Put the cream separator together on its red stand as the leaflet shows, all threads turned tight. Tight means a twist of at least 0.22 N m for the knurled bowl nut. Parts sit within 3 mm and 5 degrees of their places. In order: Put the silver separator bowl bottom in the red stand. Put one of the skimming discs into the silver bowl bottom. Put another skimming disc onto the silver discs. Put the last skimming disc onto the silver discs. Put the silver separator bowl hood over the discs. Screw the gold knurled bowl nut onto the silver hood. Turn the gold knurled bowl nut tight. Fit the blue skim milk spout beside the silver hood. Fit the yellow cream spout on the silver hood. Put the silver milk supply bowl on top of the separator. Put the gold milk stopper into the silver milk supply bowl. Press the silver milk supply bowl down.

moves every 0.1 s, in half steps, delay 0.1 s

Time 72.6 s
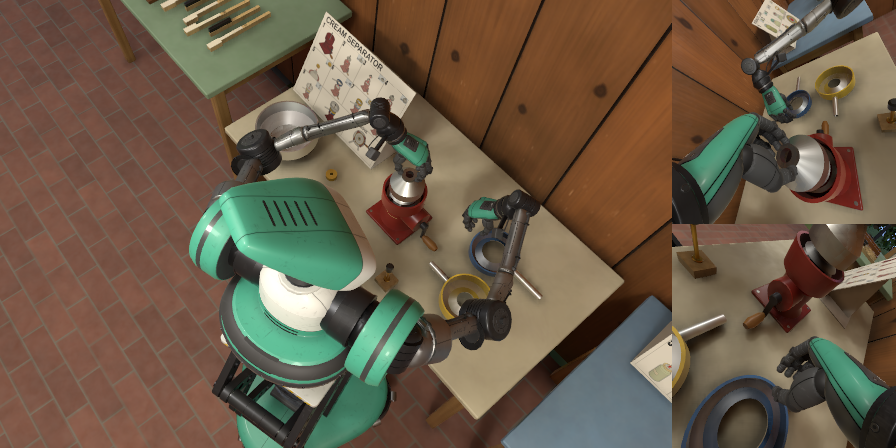C563 R613854426514599490421517558021t515529624i521565626m504565625r487566622l472568609e595807343 L558812446500600500407500536032t515476624i521429626m503430625r488436622l473434609e459793451

hold
L500498500
hold
Lt501478494
hold
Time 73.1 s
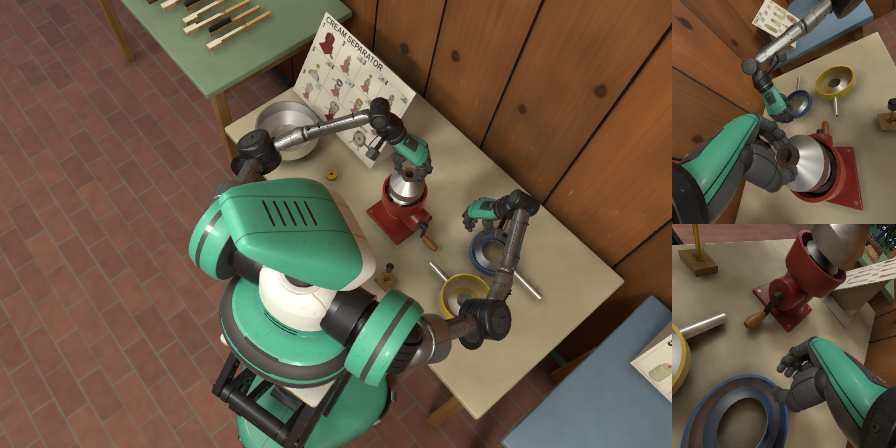C563 R613854426515598490420518558021t515529624i521565626m504565625r487566622l472568609e595807343 L558812446500600500407500536032t515476624i521429626m503430625r488436622l473434609e459793451

hold
hold
L498510499e493498503
L496520499
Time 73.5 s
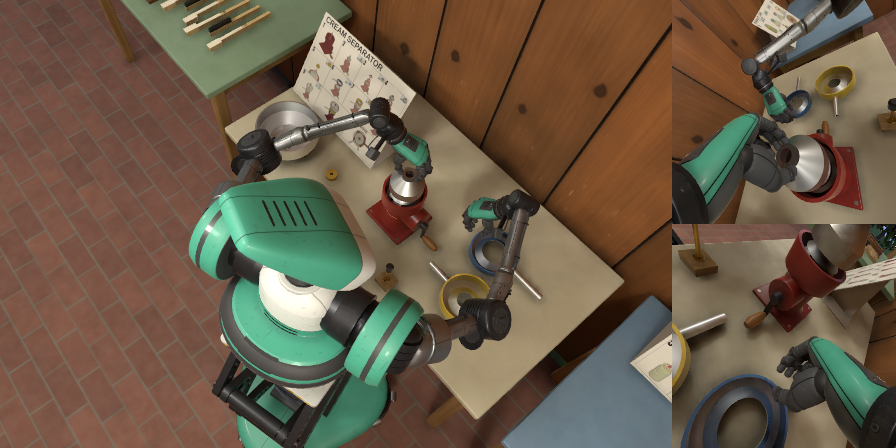C563 R613854426515598490420518558021t515529624i521565626m504565625r487566622l472568609e595807343 L558812446501600500407500536032t515476624i521429626m503430625r488436622l473434609e459793451

L496526499
R500498500 L497526500
L500526500
L500524500
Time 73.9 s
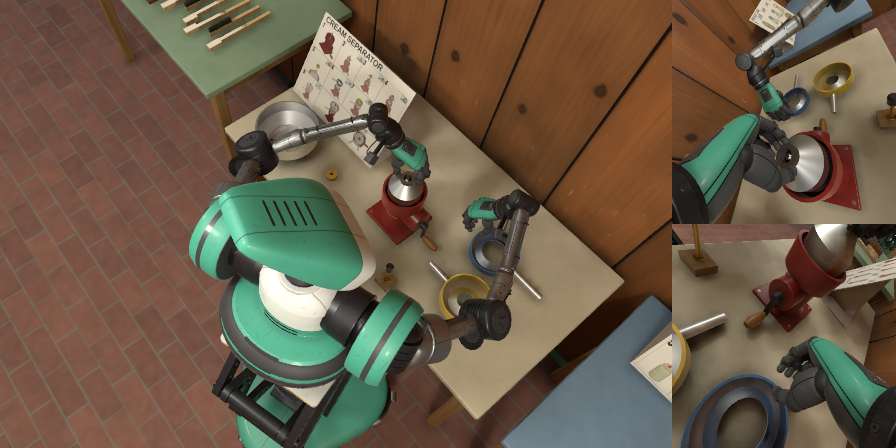C563 R614854426515598490420518558021t515529624i521565626m504565625r487566622l472568609e595807343 L557818446500600500407500536032t515476624i521429626m503430625r488436622l473434609e457795450

L498518499
L498512499
hold
L500500500
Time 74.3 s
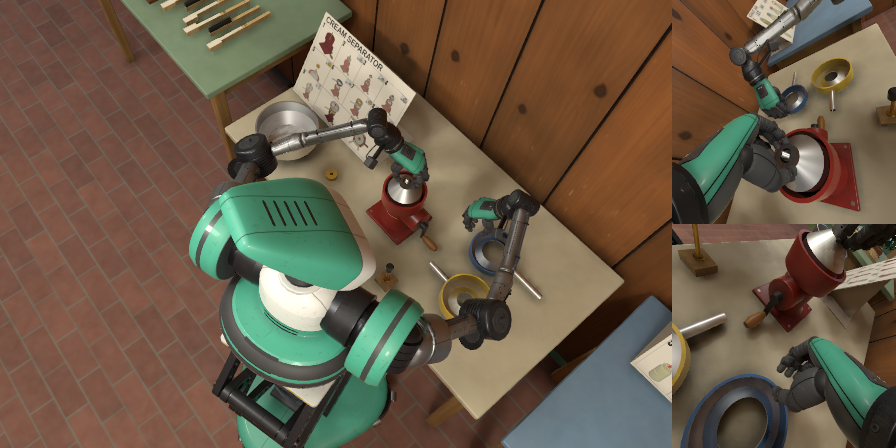C563 R614854426515598490420518558021t515529624i521565626m504565625r487566622l472568609e595807343 L557822446500600500407500536032t514476624i521429626m503430625r488436622l473434609e456797450

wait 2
L500500500t501489498i500508499m501504499
Lt500499500i500501500m500501500
Lt500501500i500499500m500499500r500499500l500499500
Lt500501500i500498500m500498500r500498500l500498500
Lt500501500i500498500m500498500r500497500l500497500
hold
Lt500505500i500495500m500495500r500493500l500493500
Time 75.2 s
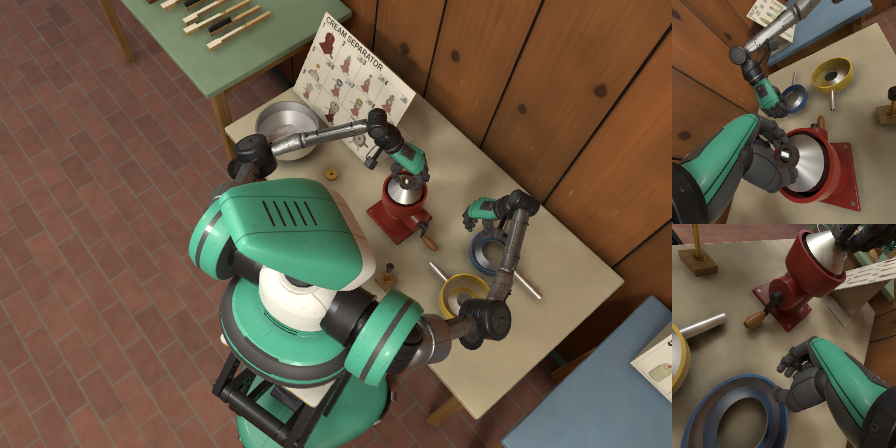C563 R614854426515598490420518558021t515529624i521565626m504565625r487566622l472568609e595807343 L557822446501600500407500536037t514479624i521427626m503427626r488434622l473433609e456797450

L500498500t500508500i500493500m500492500r500486500l500485500
L500490500r500487500
L498478499
L498460499
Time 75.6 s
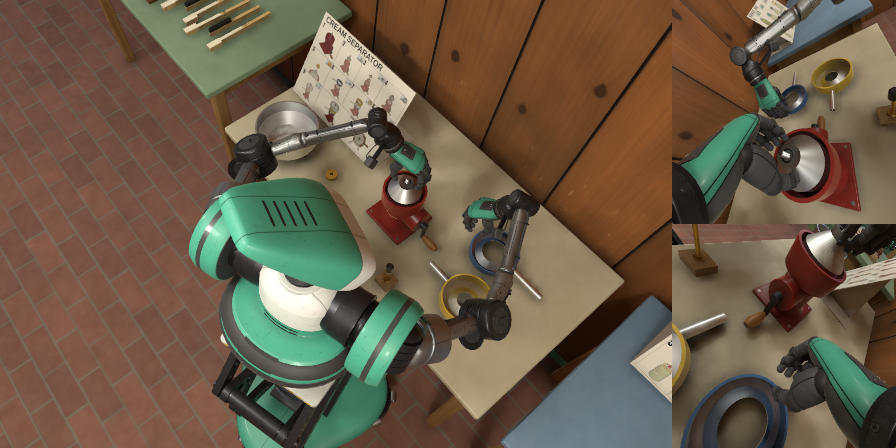C563 R614854426515598490420518558021t515529624i521565626m504565625r487566622l472568609e595807343 L557821447501600500407500536052t514486624i521420626m503420626r487420622l472418610e456797450

L498440499500498500500t501500500
L487432508500494500500t501496500i500501499m501501499r500502500l500503500
L464440524500488500500t501491499i500504499m501503499
L445474540500484500500t500498500i500501500m500501500
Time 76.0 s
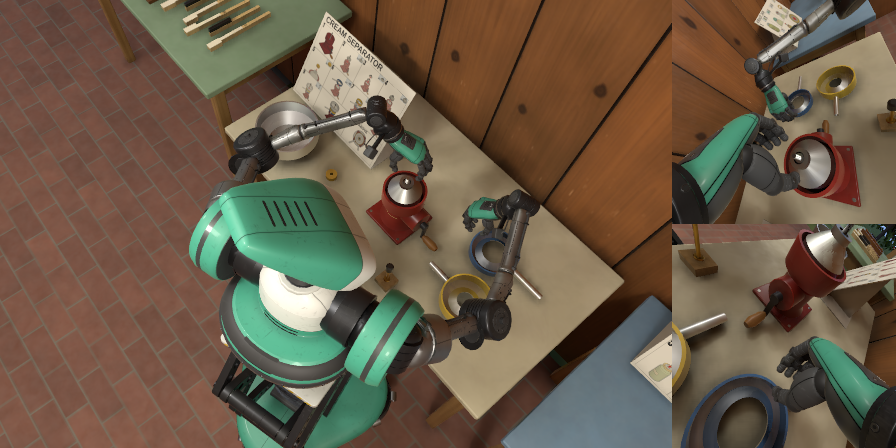C563 R614854426515598490420518558021t515529624i521565626m504565625r487566622l472568609e595807343 L556811447501600500406501534051t515486624i521420626m504419625r487420622l473418609e457793451

L432522548500482500500t500494500i500504500m500503500
L431560549500482500500t500503500i500501500m500501500
L434574549500482500500t500503500e414520491
L436578546499482502500i500499500
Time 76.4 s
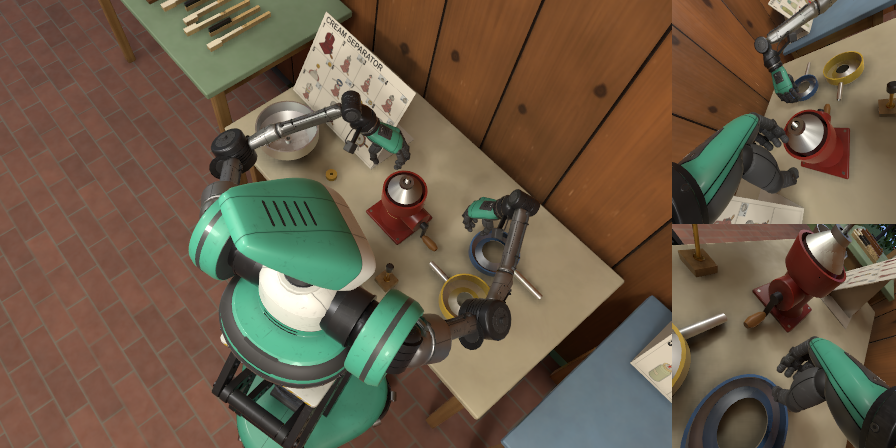C563 R613854426515598490420518558021t515529624i521565626m504565625r487566622l472568609e595807343 L541815457501600501402501520043t515481624i521423625m504422625r487421622l472420609e442794452

L437578544499482502500
L437578544498482499500
L437578544501482498500
L437580544500482500500
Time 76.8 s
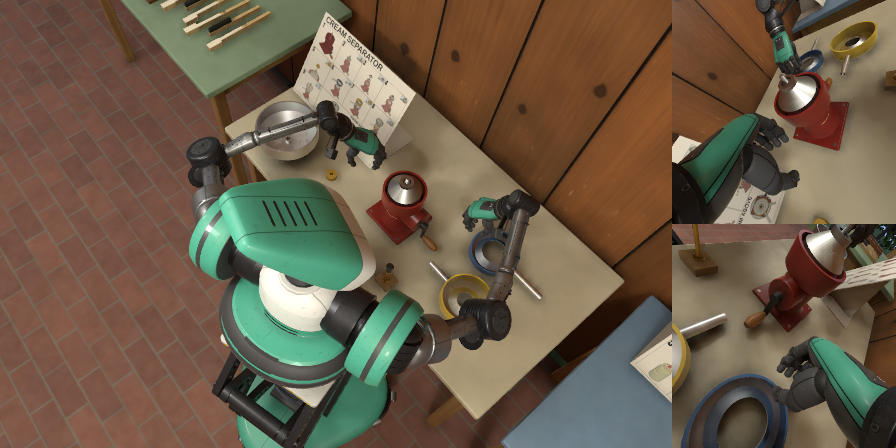C563 R614854426515598490420518558021t515529624i521565626m504565625r487566622l472568609e595807343 L527832467501600500400501506046t515484624i521423625m504422625r487421622l472420609e426798448

L437578544500480500500
L437578544500480500500
L437578544500482500500
L444570539500484500500
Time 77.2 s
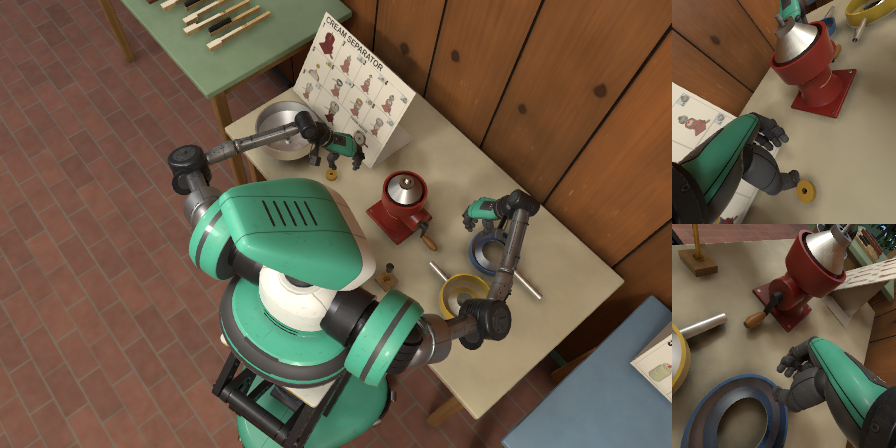C563 R614854426515598490420518558021t515529624i521565626m504565625r487566622l472568609e595807343 L515847475501600500400501494046t515484624i521423625m504422625r487421622l472420609e414799442

L457554531500488500500
L472534519500492500500
L487514508
hold
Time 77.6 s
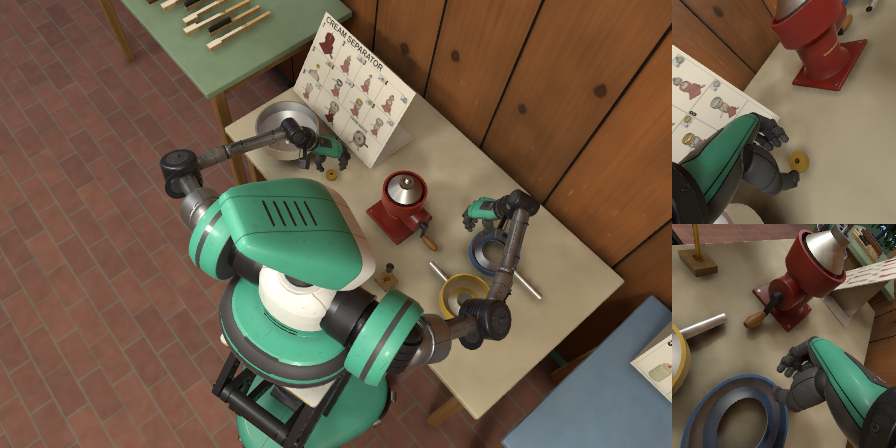C563 R613854426515598490420518558021t515529624i521565626m504565625r487566622l472568609e595807343 L504860482502600500401502484046t515484624i521423625m504422625r487421622l472420609e409799439

L501500498
hold
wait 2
L501512498
L500526497501500498500
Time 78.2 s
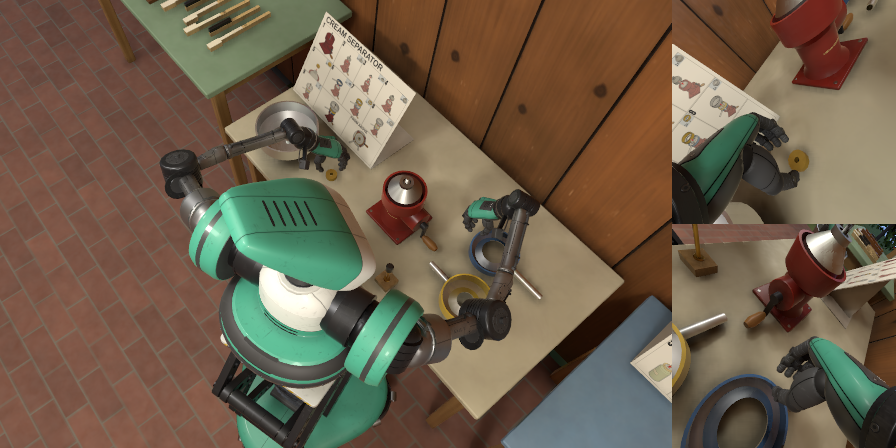C563 R614854426515598490420518558021t515529624i521565626m504565625r487566622l472568609e595807343 L505860482502600500401501484046t515484624i521423625m504422625r487421622l472420609e408799439

L500532497
L498530499t500498500i500502500m500502500r500503499l500502500e503504500
L500526500t500492500i500508500m500508500r500509499l500507500
L499520502t500488500i500512500m500512500r500512500l500511500
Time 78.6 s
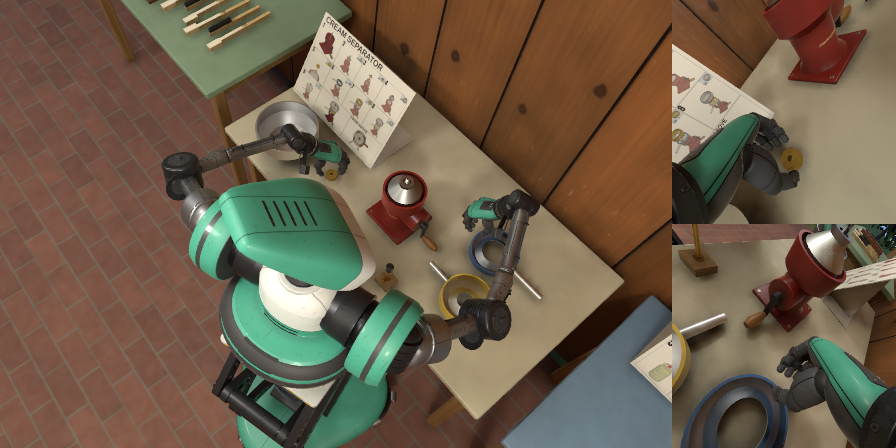C563 R614854426515598490420518558021t515529624i521565626m504565625r487566622l472568609e595807343 L505865481502600500401502484046t515484624i521423625m504422625r487421622l472420609e409801438

L500512500t500499500i500502500m500501500r500505500l500505500
Lt500496499i500501499m500499499r500503500l500504500
L498502499502500501500t501488497i499504498m500501499
Lt501481495i499509498m500504499
